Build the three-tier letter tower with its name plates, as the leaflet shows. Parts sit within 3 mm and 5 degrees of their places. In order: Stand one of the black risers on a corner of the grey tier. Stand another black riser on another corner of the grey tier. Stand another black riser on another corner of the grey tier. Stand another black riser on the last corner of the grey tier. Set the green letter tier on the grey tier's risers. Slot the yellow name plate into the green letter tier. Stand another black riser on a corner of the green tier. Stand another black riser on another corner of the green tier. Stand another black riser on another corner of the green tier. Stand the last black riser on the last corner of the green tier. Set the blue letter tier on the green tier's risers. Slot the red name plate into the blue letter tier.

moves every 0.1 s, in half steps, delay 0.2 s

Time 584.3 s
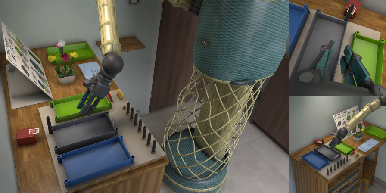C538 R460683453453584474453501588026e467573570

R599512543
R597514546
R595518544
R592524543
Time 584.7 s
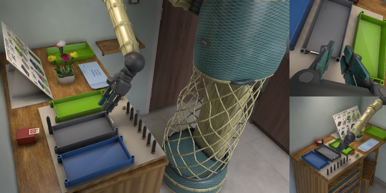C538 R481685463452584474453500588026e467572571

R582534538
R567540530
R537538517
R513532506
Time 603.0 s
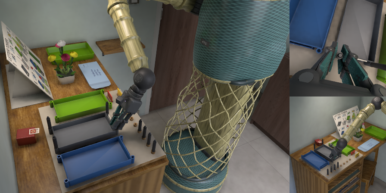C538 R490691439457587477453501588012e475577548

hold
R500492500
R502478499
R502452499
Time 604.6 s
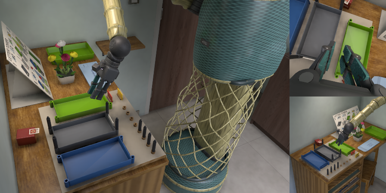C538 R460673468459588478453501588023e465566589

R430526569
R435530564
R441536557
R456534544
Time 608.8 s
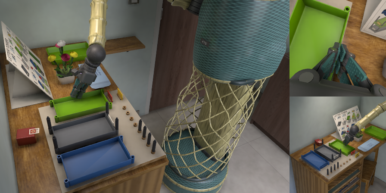C538 R435695491459589479453499588002e460580606

R508398474497500499500
R513404451
R518420429497500499500
R523436410
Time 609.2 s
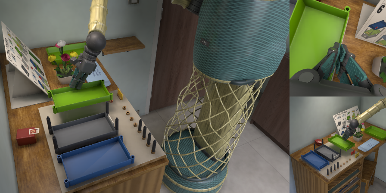C538 R437676486460589478453500588002e463569606

R527456403
R529470396
R527490398
R525510405
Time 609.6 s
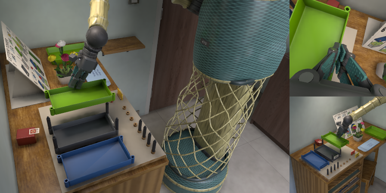C538 R442666465460589478453501588002e465565588

R519526430
R511530463
R504522488496498499500
hold
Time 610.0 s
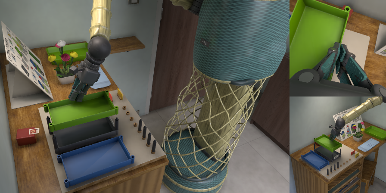C538 R447670450460589478453500588002e467568573

R499500503
hold
hold
hold
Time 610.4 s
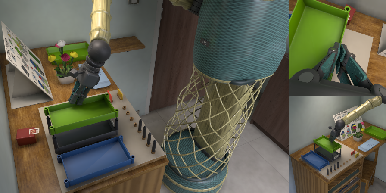C538 R447672450460589476452502588002e467569573

hold
R502502499
R503508497
R503510497500498500500
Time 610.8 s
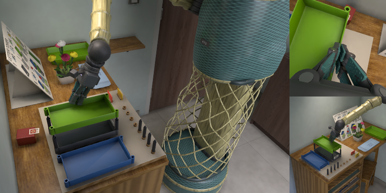C538 R447672450460589476452502588002e467569573

R502510499
R501510502
R501510502
R500510500
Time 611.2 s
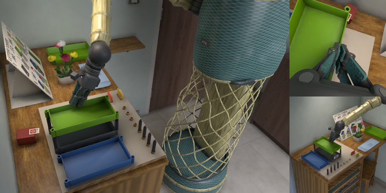C538 R447674449460589476452502587002e467570572

R502510499
R500506500
R500502500
hold
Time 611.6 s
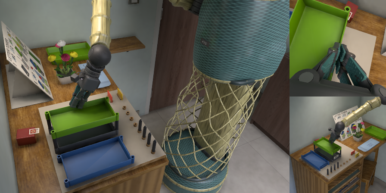C538 R447676449460589476452502587002e467571572

hold
R500502500500500500540
R500502500500500500540
R500502500500500500540
R500498500500500500540
R502498499500500500534
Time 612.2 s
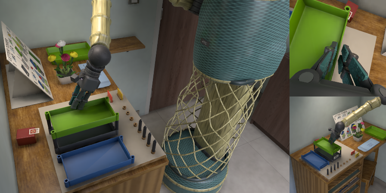C538 R447677449460589476452502587039e467572572

hold
hold
hold
R500494500
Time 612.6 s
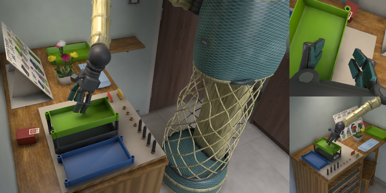C538 R447677449461589476452502587080e467572572

R501478502
R511464513e499484522
R530458541
R547464565
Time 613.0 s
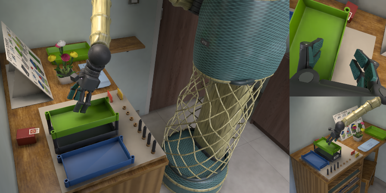C538 R447674450460589476452502588080e467570574

R556476580502502499500
R562494585
R562508585
R563516587503502497500
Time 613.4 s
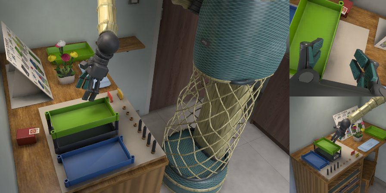C538 R457667464460589477452501588080e466562587

R563522589
R560528585504502499500
R559538582
R554548575e492522539
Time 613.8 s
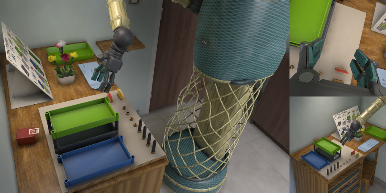C538 R470670483461589478453501588080e466560599

R544556563e488532527
R533556548e488532515
R518542523e492526501
R509530508
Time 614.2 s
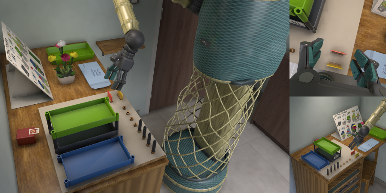C538 R481681499460589479453500588080e464566606

R503514501502500499500
hold
hold
R502498499
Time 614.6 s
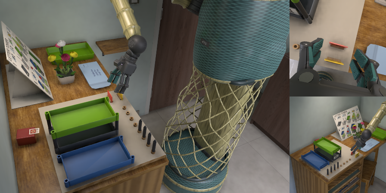C538 R482686501461590480453500588080e463569605

R504504501
R515520506
R518534509
R513538506
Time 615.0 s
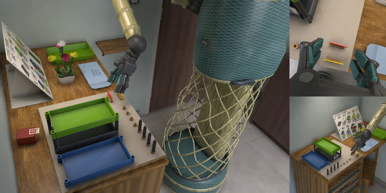C538 R483687501461590480453500588080e463570604

R505530503
hold
hold
R502498499
